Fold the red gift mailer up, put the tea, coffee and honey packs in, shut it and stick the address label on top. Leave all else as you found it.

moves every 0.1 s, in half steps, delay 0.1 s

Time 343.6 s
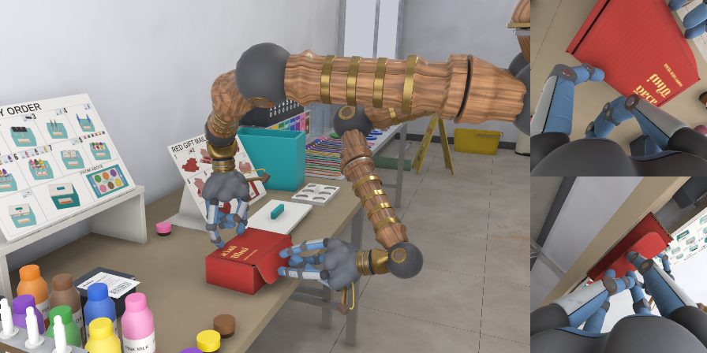C517 R519648531415529545475404514000t500528659i530505689m499536690r473503689e562564579 L478635553507600496588492452000t500465615i546500679m500507640r452500679e503522465

Rm500499500 Li497501501r504501501
Rt500495504 Lt500500505i501501501r503502500
Rt500501499i505496501m500499500
Rt500502498i506496501m500498500r494500501
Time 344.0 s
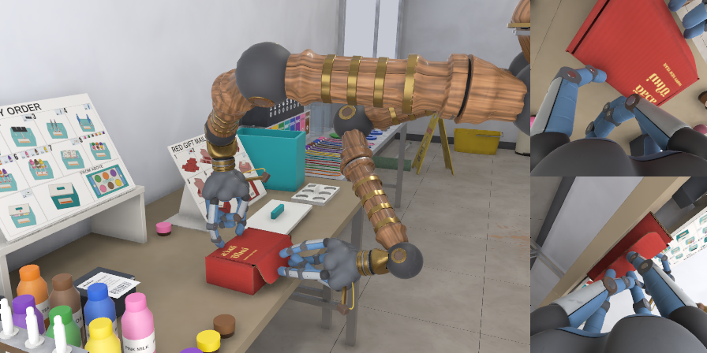C517 R519648531415529545475404514000t500526661i529505689m499537690r474503689e562564579 L478635553507600496588492452000t500465615i543500679m500507639r454500680e503522465

Ri506496502m500497500 Lt500500507i507500499r498500498
Rt500503498 L504510499i506499498r496500498
Ri507496502m500496499 L504512499i506499498r494499498
R497500503t500502498i507496501m500499500 L506510498t500501505i509500500r493501500
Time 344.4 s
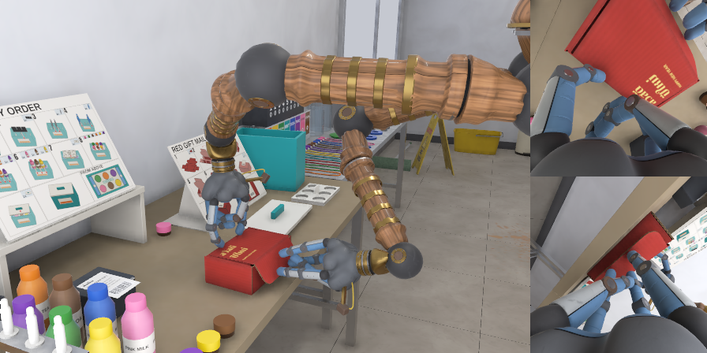C517 R519648531415529545475404514000t500528660i531505690m499538691r475503688e562564579 L478636553507600496588491452000t500465615i545500676m500507640r454499676e503523465

R491500505e508506516 Li511500503r492501503
R488500509m500497499e513510523 Li507500503r497502503
R489498511500500500500i505498501m500497499e514510525 L504508499
R491498510e510506520
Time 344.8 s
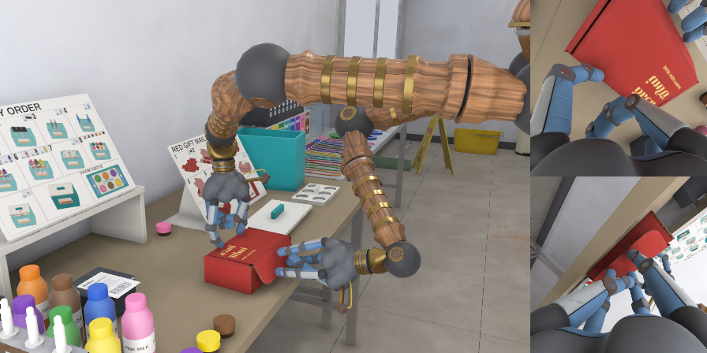C517 R518648532415529544474404514000t500528660i534502690m499538691r475503688e564565583 L478636553507600496588492452000t500465615i548499677m500507639r453499677e503523465

R492500507i503500501m500496499 Lt500500507i497501503r500502503
Ri503501500 Li493501502r502503502
Ri502502500 Li493502502r504504502
Rt500502498i502503500 Li494502502r504504502
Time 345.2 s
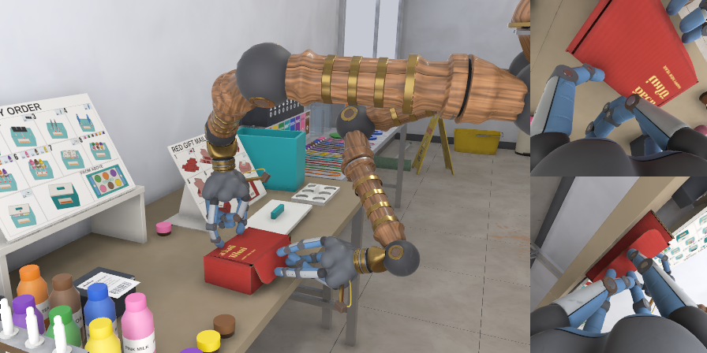C517 R517648532415529544474404514000t500528659i534502690m499537690r475503688e564566584 L478635553507600496588492452000t500465615i546500679m500507639r452499679e503522465

Lt500501505i495502501r505505501
Ri501504500 Li498501501
hold
Rt500496504i500504500r492500501
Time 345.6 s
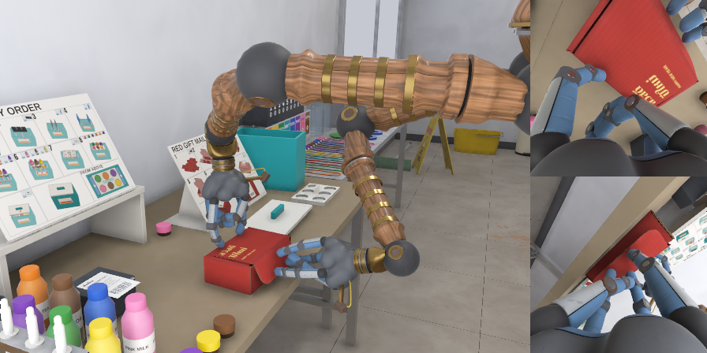C517 R517648532415529544474404514000t500528659i534504690m499537690r476503688e564566584 L478635553507600496588492452000t500465615i545501680m500507639r454501680e503522465

R498496501497502493500t500502498i499503500r490500501 L507514495
R504492494492504484500t500502498r489501501
R509482490489506476500m500497500r489500501 L505510496
R512472491488504475500t500502498r488500501e505470536 L505508496
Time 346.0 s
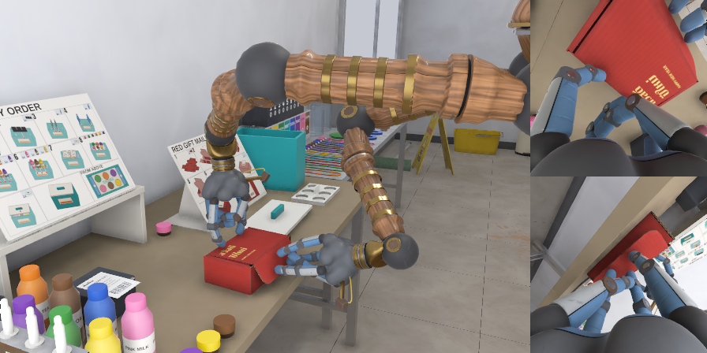C517 R519647531420540544465408519000t500528659i532508689m499537691r473504689e565564587 L478635553507600496588492452000t500465615i545500680m500508639r456503680e503522465

R513464495488500479500i500499501m500496499r490499501e505462536 L505502496t500500507i504499498r496496499
R511458496490500485500i500498500r494499500e505462535 L504498499t500501505i506499498r494494498
R507456497494500490500r496499500 L497494503500502500500r493492498
R504458499r499499500 L488494507500502500500i503500500r495497499
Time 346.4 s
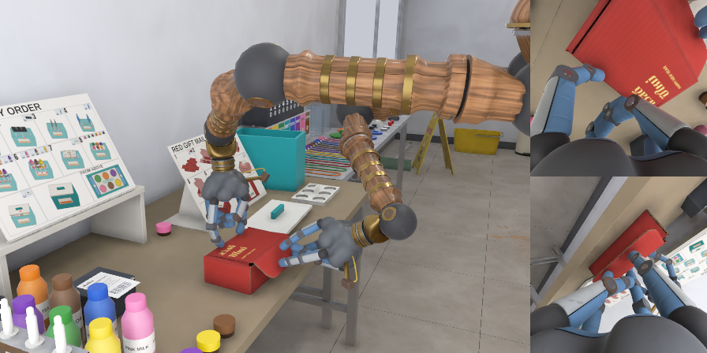C517 R521639530425553541454415526000t500528659i532506690m499536690r466504689e566557594 L478635553508600496587491452000t500466615i549500678m500507639r452497678e503522465

R503456501r499499500 L488500507i499500500r500502500e506510521
R502464499m500498500r504499499 L495504504t500500506r502504501
R502482499 Lt500500507m500507489r503503501
Rm500497499
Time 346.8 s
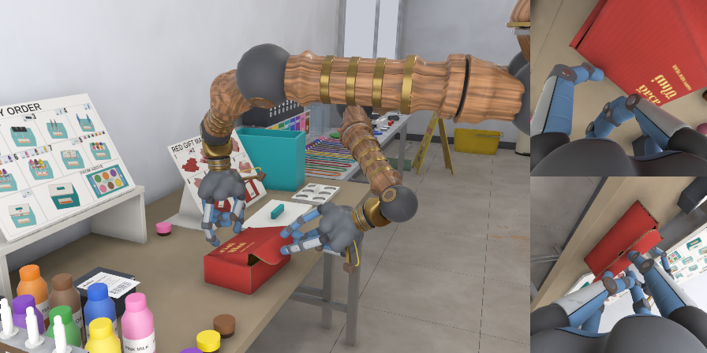C517 R521632530426553541453415526000t500528659i532506689m499537691r468503689e566553596 L476635554508600496587491452000t500465615i548500678m500508639r452499679e503523467

Rr499500500 Li499500501
R502496499r499500500 L502500499
R502492499m500499500r499500501 L503502501t500501505
R503488501t500496504r500500501 L503504503m500507489r500501500
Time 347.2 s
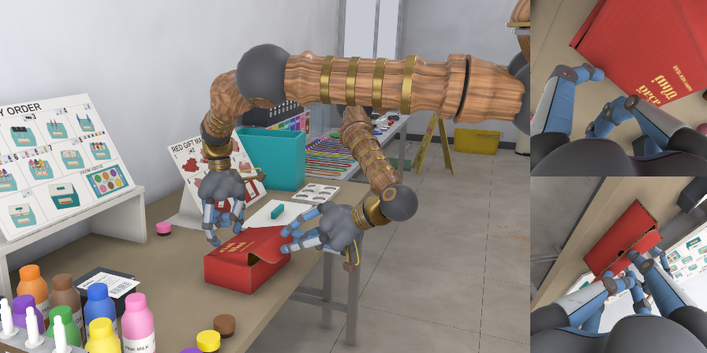C517 R521631530426553541454415526000t500528659i532506689m499536690r468503689e566553596 L476635554508600496587491452000t500465615i548500679m500507639r453500679e503523467

R501486502m500499500r502500500 L503506503i499500500
R501478502t500496503r501500500 L501506502
R502460499m500497500e498476507 Lt500500506r502501500
R506448498t500503497m500497499e497470503 Lt500500507i501499500r502500501
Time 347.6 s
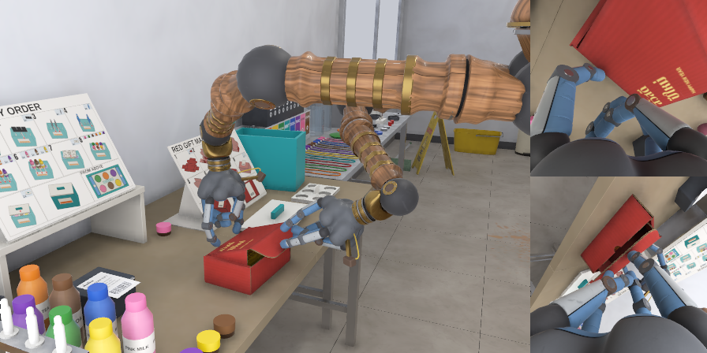C517 R521626530426553541454415526000t500524663i532506689m499536690r468504689e566550597 L475635555508600496587491452000t500465615i547500679m500507639r452501678e503524468

R509446495t500503498e498472505 L503504501i501499500r502498501
R511456496t500503497m500497499 Lr502497502
R509470496t500503498 Lm500507490r501497502
R506482498 Lt500501505i500501501m500507490r499498501
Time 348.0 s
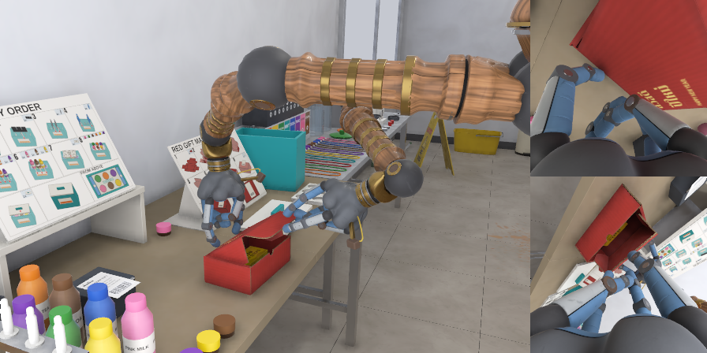C517 R523616529426553540453415526000t500526661i532506689m499534690r468504689e566546598 L475636555508600495587491452000t500465615i547499679m500507639r454500680e503524468

R504492499 Lr498498500
Rt500501499 Li500501500r497499499
Lr495499498
Rt500501499 Lt500501507
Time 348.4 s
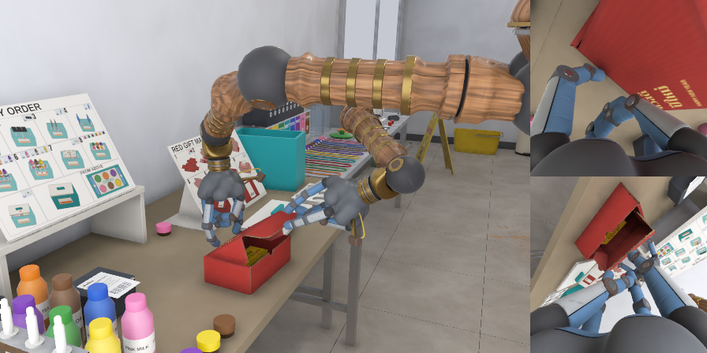C517 R523615529426553541454415526000t500526661i532506689m499535690r468504689e566545598 L475636555508600496587491452000t500465615i547500679m500507639r452499679e503524468

R498500501t500501500 Li502500500r496500499
R493500503500502500500 L502504499m500507490r501501500
R486504508 L502506499500502500500i503499501r503501501
R488506507t500503497 Lr504501501
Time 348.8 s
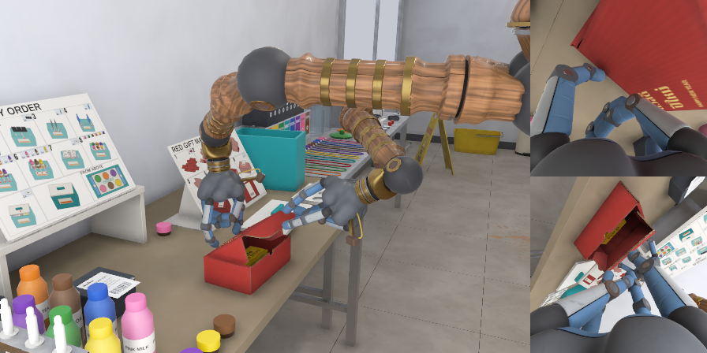C517 R521616530426553542454415526000t500526662i532506689m499535690r468504689e566546598 L475636555508600496587491451000t500465615i546500678m500507639r450499678e503524468

Rt500502498 Lt500501505i504498503
Rt500503497 L504504499i503498502
Li503498503
L502498499500500500500
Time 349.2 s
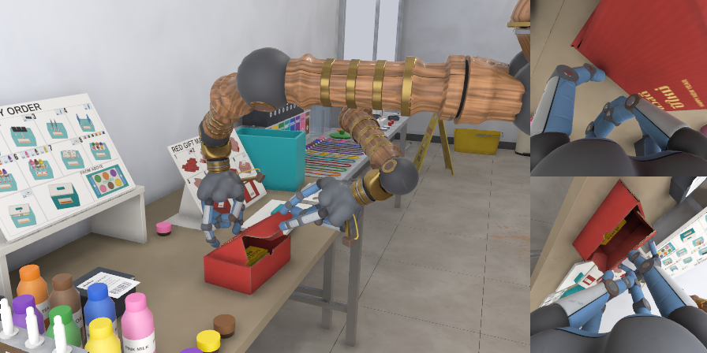C517 R520616530426553541454415526000t500527661i532506689m499535690r468504689e566546598 L475636555509600497587491451000t500466615i546500678m500508639r453499679e503524467

Lt500500506i504498502m500507489r501502500
Rt500502498m500498500 Lt500500507i505498502
Li505498500r500502500
Li505499500
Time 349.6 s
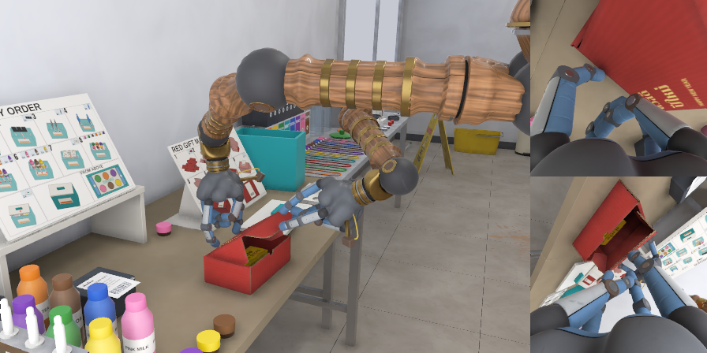C517 R520616530426553541454415526000t500527661i532506689m499537691r468504689e566546598 L475636555509600497587491451000t500465615i547500680m500508639r453500679e503525467

R501500502t500501499m500496499 L503502501i506499499
R495504504 L503504501497500503500t500501505i501501499
R493506505t500501499 L504502499495500504500i497501500m500507490r499501501
R495504504t500501499 Li496501500r499500501
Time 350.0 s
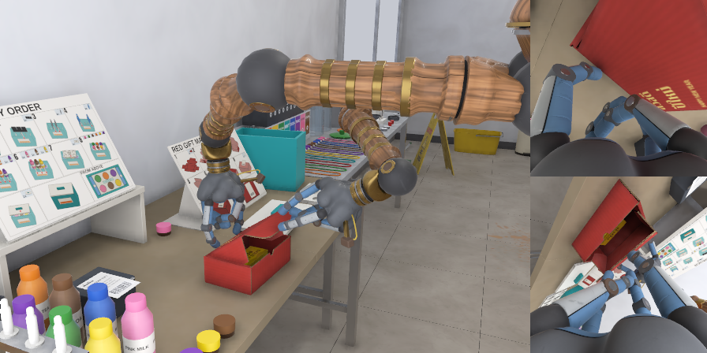C517 R519617531426553541454415526000t500527661i532505689m499535690r468504689e566546599 L475637555507600495587491451000t500465615i551499679m500507639r453500679e504525469

Li495501500
Rt500501499 Lt500501507i493503500m500507490r499501500
R502498499 L502498499t500500507i492504499
Rt500500499 Li493505499m500507490r499502499
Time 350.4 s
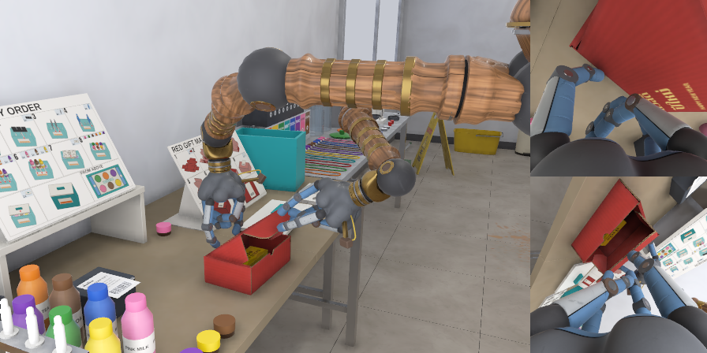C517 R519617531426553541454415526000t500526662i532505689m499535690r468504689e566546599 L475637556507600495587491451000t500465615i545499679m500508639r452500679e504524469

Rt500504496 Li496505498r500502498
Rt500505495 Li501505499r501501499
Rt500506494 Lt500501505i505505499r501500499
Li509504500r502499500
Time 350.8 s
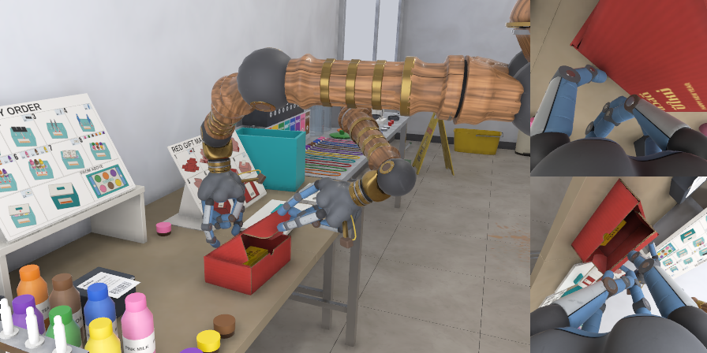C517 R519617531426553541454415526000t500527660i532505689m499536690r468503689e566546599 L475637556507600495587491451000t500465615i544501678m500507640r453501678e504525469

R499502503 L504498499i511503501r501499501
R495506504t500503496 L506498498502500499500i511502502
R486510508m500497499 Lt500500506i508501503r499500501
R484508508t500503497r499501501 L504498499502502499500t500500507i502501502
